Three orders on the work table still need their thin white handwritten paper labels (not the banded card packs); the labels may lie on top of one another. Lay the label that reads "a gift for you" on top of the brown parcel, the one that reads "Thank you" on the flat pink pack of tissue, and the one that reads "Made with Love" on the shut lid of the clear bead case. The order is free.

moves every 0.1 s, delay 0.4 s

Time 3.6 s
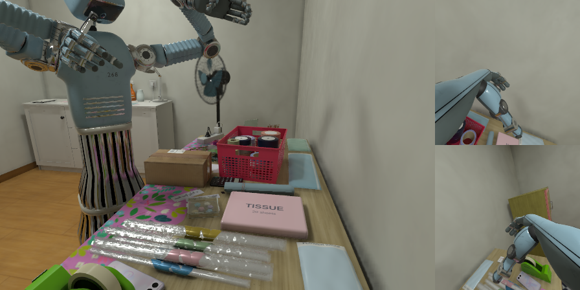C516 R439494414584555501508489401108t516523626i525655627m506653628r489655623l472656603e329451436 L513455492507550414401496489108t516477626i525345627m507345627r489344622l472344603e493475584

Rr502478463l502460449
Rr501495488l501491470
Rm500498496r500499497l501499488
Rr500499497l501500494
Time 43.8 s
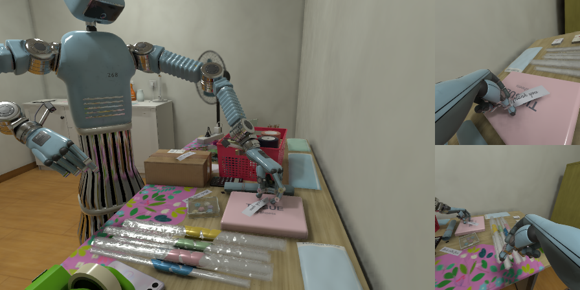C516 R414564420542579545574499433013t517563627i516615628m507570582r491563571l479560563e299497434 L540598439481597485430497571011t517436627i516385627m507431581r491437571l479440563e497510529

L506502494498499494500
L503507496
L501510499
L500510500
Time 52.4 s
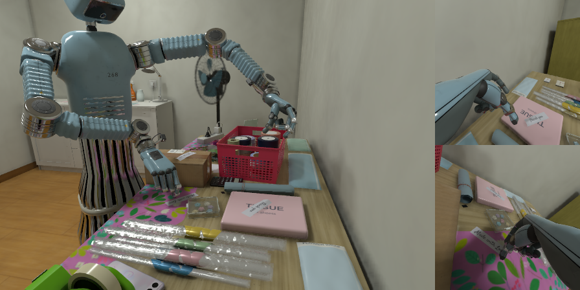C516 R461602456502600509565506424007t517566627i516610627m507570581r491563571l480560562e374533440 L550551463455582464439501579037t516454628i516368627m506432582r491437571l479439563e502475550

R500507500
R500505500
R499506500
R499506501
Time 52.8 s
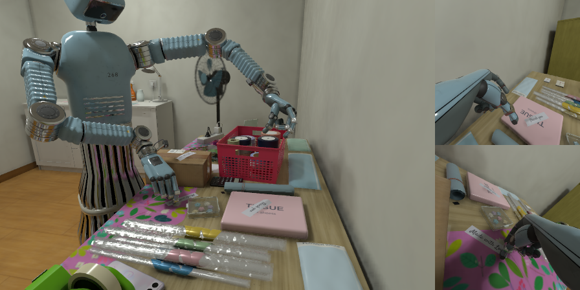C516 R461607454505600506560502420007t517567627i516611627m506569581r491563572l480560563e374537444 L550551463455582464439501579037t516454628i516368627m506432582r491437571l479439563e502475549

R499506501i499502502
R498506501500500501500
hold
Ri499503502
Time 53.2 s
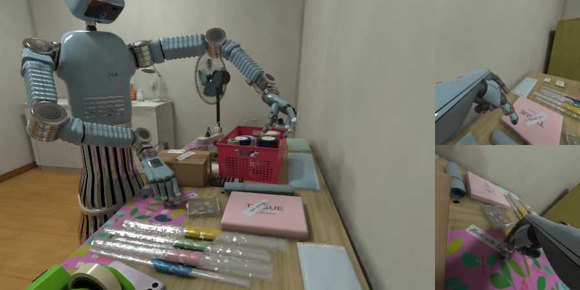C516 R461608453506600506560501420006t517567627i517609626m506569581r491563572l480560563e374537444 L550551463455582464439501579037t516454628i516368627m506432582r491437571l479439563e502475549

Rt499503501i500496502
Rt499507500
Rt499507499
Ri500496501
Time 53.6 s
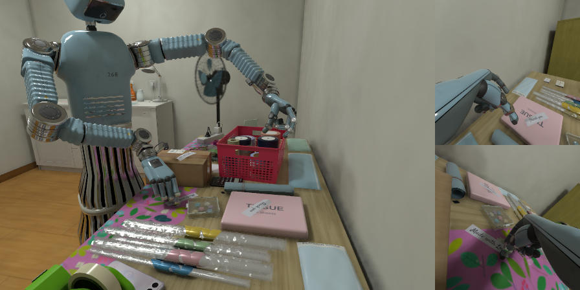C516 R461608454506600505560500420006t517567627i516609626m506569581r491563572l480560563e375537444 L550551463455582464439501579037t516454628i516368627m506432582r491437571l479439563e502475549

Ri500496501
hold
Ri500496501
Rt499499502
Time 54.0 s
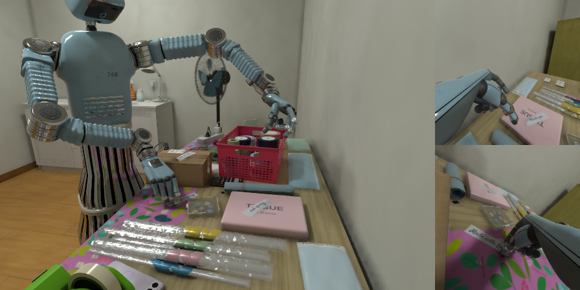C516 R462608453506600505559500420000t517572627i516608627m506569581r491563572l480560563e375537444 L550551463455582464439501579037t516454628i516368627m506432582r491437571l479439563e502475549

Rt499497501
Rt499500500i500496500m501500499r500500499l500500499
Rt499507498i502487498m501500496r500500496l501500497
Rt500512495i503483497m501499496l501500496
R499507500m501499496r500500496
Rm501499496r499500496l501500496
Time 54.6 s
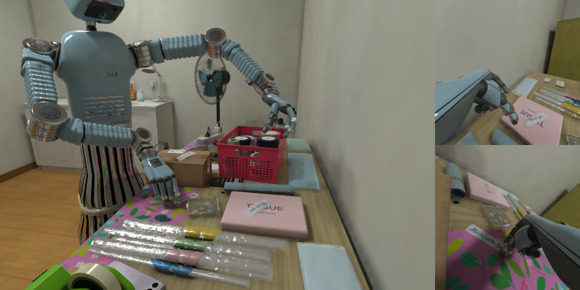C516 R461608454506600505560501420000t518573628i516606627m506567582r491563572l480560563e375537444 L550551463455582464439501579037t516454628i516368627m506432582r491437571l479439563e502475549

Rt498509498i500494499r499500496
Rt498508498m501499496r499500496l501500497
Ri501494499r500500496l500500497
R500500500500500500500t499510496i502491498m500498495r500500496l500500497
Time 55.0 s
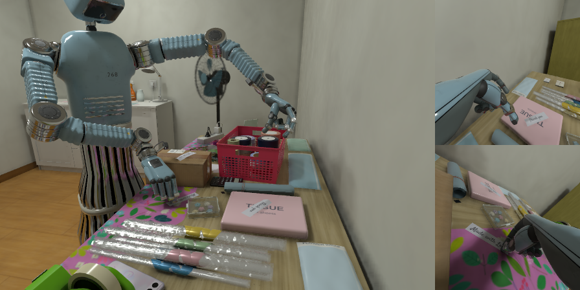C516 R461608454505600506560502420000t519580625i519593625m507568581r491563567l480560558e374537444 L550551463455582464439501579037t516454628i516368627m506432582r491437571l479439563e502475549

Rt499511496r500500496l500500497
Ri501491498m500499496r499501497l500501497
Rm501499496
R500500500i501491497m501499496r499502498l500501498
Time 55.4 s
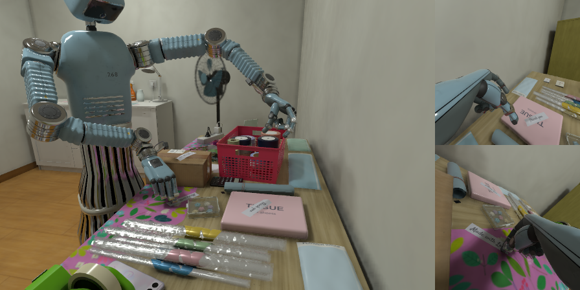C516 R461608454505600506560502420000t519581626i519593626m507570580r491562562l479561554e374537444 L550551463455582464439501579037t516454628i516368627m506432582r491437571l479439563e502475549

Ri501491497m501499496l500501499
R499496499501500499500t498509497i501492498r500502499
R498490499502500497500
R498482498504500495500t498510496i501491498
R498477498505500493500m500499496
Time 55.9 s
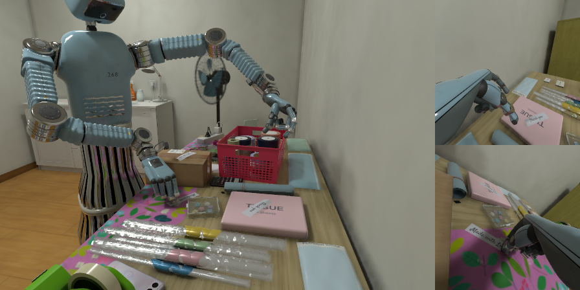C516 R461608454505600506560502420000t519582626i519593626m507571578r490563558l478562551e375537444 L550551463455582464439501579037t516454628i516368627m506432582r491437571l479439563e502475549

R498476498506500493500e487491486
R498477499506500493500t498507498i501494499r500500501l501500500e488491488
R499484499l501500501
R499493499501500498500t498505498i500496499r500500502
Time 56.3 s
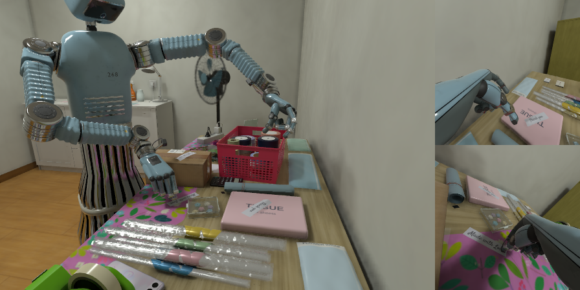C516 R461602454511599510560502420000t519582626i518593627m507571578r490565558l478562551e370535440 L550551463455582464439501579037t516454628i516368627m506432582r491437571l479439563e502475549

Rt498502499i499501500m500498498r500499505l501499505
Rt498504498i500498500m500497499r500499507l501499506
Rt498503498i501498500m499499498r500499505l501498504
R501504501499500501500t498500499i501500500m499500498l501500502
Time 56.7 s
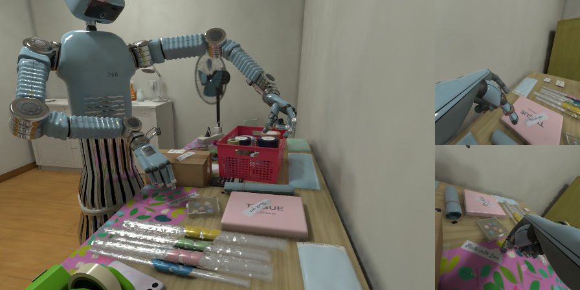C516 R461594453518597516560502420000t518581625i518593627m506572576r491564559l478562552e366533437 L550551463455582464439501579037t516454628i516368627m506432582r491437571l479439563e502475549

R502508501498499503500t498492501i500508500m499501501r500500503l501500502
R502510501497499504500t498484501i499515500m499501503r500501504l501500505
R502510500497499504500t498481502i499515500m500501503r499501504l501499504
R502510501497498504500t499488501m500501503r499500503l501500503
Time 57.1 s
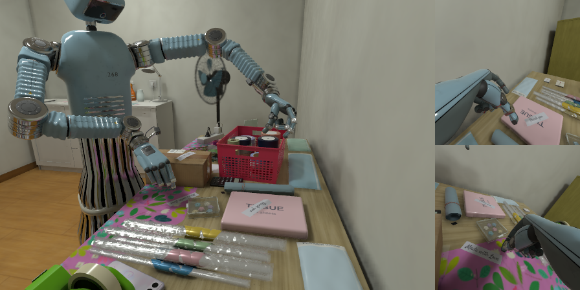C516 R461594453519597516560502420000t519583625i518595628m506567578r491563565l479561557e366533437 L550551463455582464439501579037t516454628i516368627m506432582r491437571l479439563e502475549

R502510501497498504500t500498501i499504500r499500502
R501511501497499504500t500501500i499501500m501500501r500500502
R501511501497499504500r500499502e509500504
R501510500497498504500t500504498m500500501
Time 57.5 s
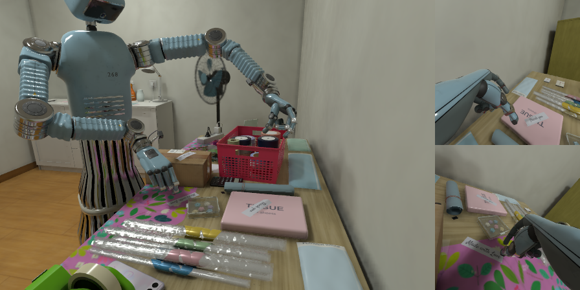C516 R462599454513598513561502421006t516567626i518610628m505569580r490564569l479560562e370534439 L550551463455582464439501579037t516454628i516368627m506432582r491437571l479439563e502475549

R501509501498498503500t500502499
R500509501498499502500
R500509500499500501500
R500508500i499500500m501499500
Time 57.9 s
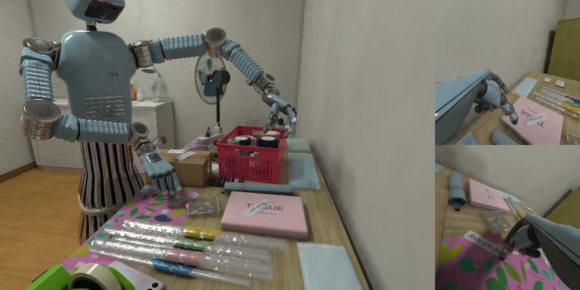C516 R462604454507599508563502422009t516565627i517612628m506569581r490563571l479561563e374534441 L550551463455582464439501579037t516454628i516368627m506432582r491437571l479439563e502475549

R500506500t500501500i499499500m501500500
R499507501
R498508501m501500500
hold
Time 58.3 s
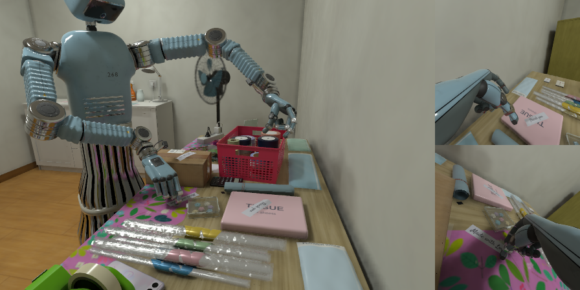C516 R462607454504600506564503423008t516566627i517611627m505569582r490563572l479561563e375536443 L550551463455582464439501579037t516454628i516368627m506432582r491437571l479439563e502475549

R498507501
Ri500501502
hold
Ri500499502
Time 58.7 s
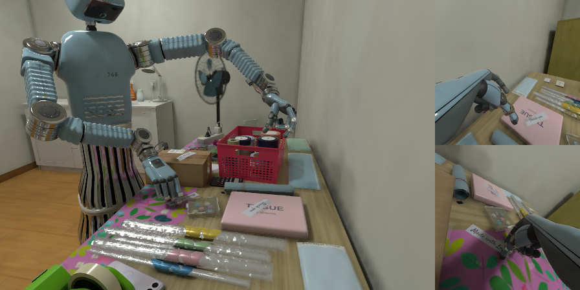C516 R463608453505600506564501423006t517566627i516610626m506569581r490563572l479561563e375536444 L550551463455582464439501579037t516454628i516368627m506432582r491437571l479439563e502475549

R498507501t499506501i500496502
Rt499507500
Ri500496501
Rt499503499i500495501
hold
Ri500500501
Rt498499501i500499501
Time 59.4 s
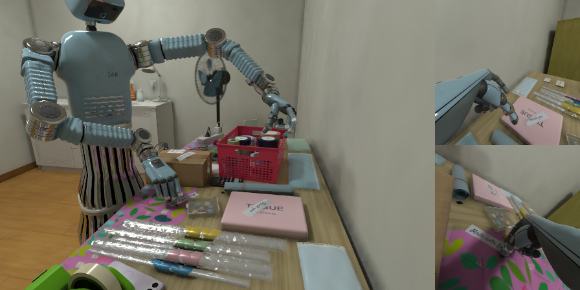C516 R463608453505600505564501423001t517572627i516609626m506569582r490563572l479561563e375536444 L550551463455582464439501579037t516454628i516368627m506432582r491437571l479439563e502475549

Rt499503498i502491500m501501497r500500498l501500498
Rt499506497i502485499m501499496r500500496l501500496
Rt499508496i502484498
Rt499507497i502488498m501499496r500500496l501500496
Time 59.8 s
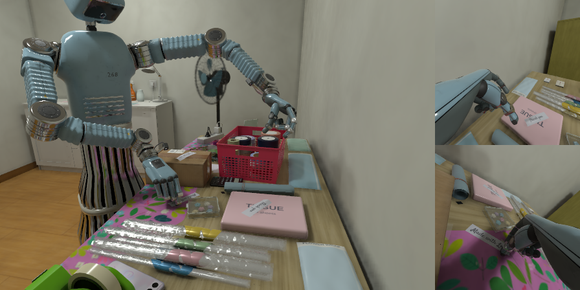C516 R463608453505600505564501423000t518575627i516609626m506568582r490563572l479561563e375536444 L550551463455582464439501579037t516454628i516368627m506432582r491437571l479439563e502475549

Rt498507498i501490499m501499496r500500496l501500497
Ri501490499r500500496l501500497
Rt498507498r500500496l501500497
Rt498508498i501492499r500500496l500500497
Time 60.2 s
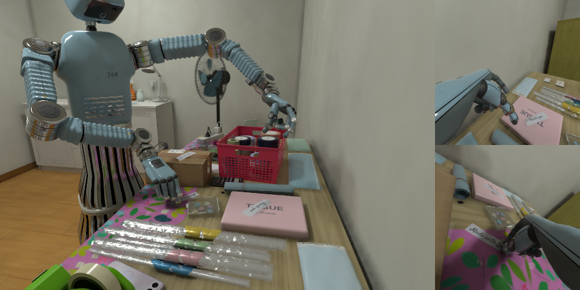C516 R463608454504600506564502423000t519579625i517600626m507567581r491563569l479561559e375536443 L550551463455582464439501579037t516454628i516368627m506432582r491437571l479439563e502475550

Ri501492498r499500496l500500497
Rm501499495r499500496l500500497
R498503499500500499500i501493498r499501497l500501497
R498497499502500498500t498508497i501492498m500499495
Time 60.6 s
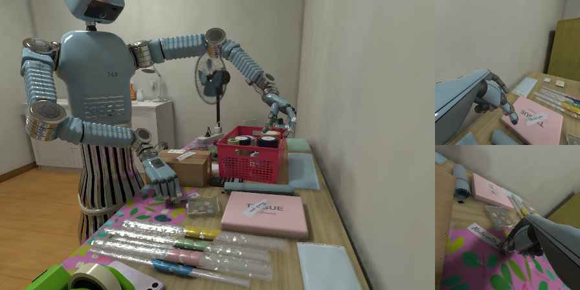C516 R463608454504600507564503423000t519580625i518596626m507567581r491562564l479561555e374536443 L550551463455582464439501579037t516454628i516368627m506432582r491437571l479439563e502475550

R498487498504501496500r500502499e493494491
R499475498505501493500i501493499r500502499e490490487
R499471498505500493500
R500473497505500494500t498507498r499502499
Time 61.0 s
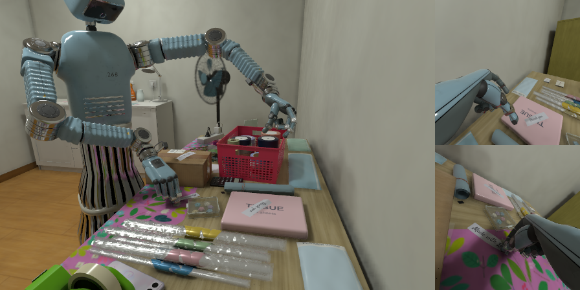C516 R462608454505600508564503423000t519581626i518596626m507569580r490562559l478562552e373536443 L550551463455582464439501579037t516454628i516368627m506432582r491437571l479439563e502475549

R501480497504500495500
Rm501499496
R499499500501500499500t498507497m501499496
R499500500
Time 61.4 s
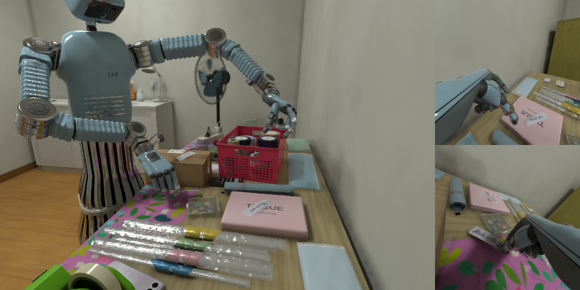C516 R462598453514598515564503423000t519581626i518596626m507570579r491564558l478562551e368532437 L550551463455582464439501579037t516454628i516368627m506432582r491437571l479439563e502475549

hold
Rm501499496
R502499498500499500500
R509494491500497500500
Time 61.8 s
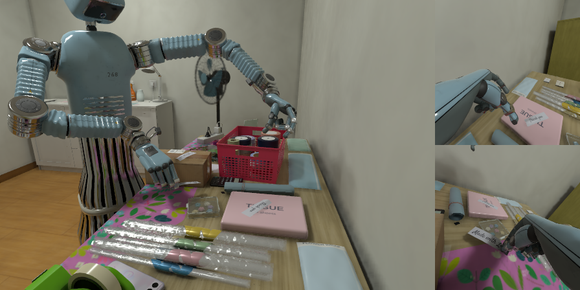C516 R463594453517597518564503423000t519581626i518596627m507569578r490565558l478562551e367531436 L550551463455582464439501579037t516454628i516368627m506432582r491437571l479439563e502475549

R518491483500494500500m501499496e508482491
R526493475500489501500
R531499470500486501500
R533504468500486500500
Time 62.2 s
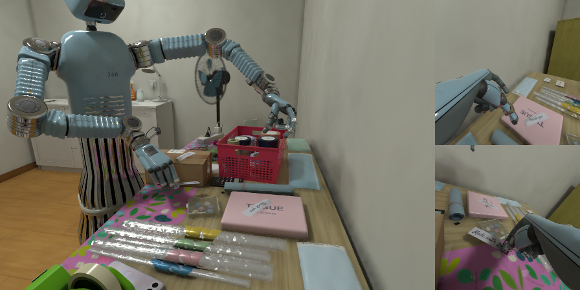C516 R463594453517597518564503423000t519581626i518596627m506568579r490565558l478562551e367531436 L550551463455582464439501579037t516454628i516368627m506432582r491437571l479439563e502475549

R530509472500487500500e520485501
R521516480500490499500e517493505
R512520489500493499500e512504509
R504519496
